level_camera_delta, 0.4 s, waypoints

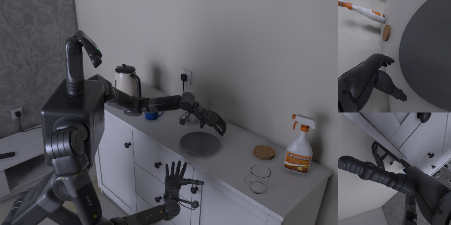R 47 880 1195, 5 -85 52, 16 52 84, 96, tips 122 1 32, 34 146 93, 6 156 99, -23 148 93, -49 122 84. L 225 916 1499, 27 85 44, -85 0 53, 96, tips 15 12 123, 21 -106 124, 4 -106 125, -13 -107 122, -28 -104 102. Camera 951, 0 48 88, 100 0 0

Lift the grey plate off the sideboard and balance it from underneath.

R501500500t500500500i500500500m500500500r500499501l500501499 L500511500
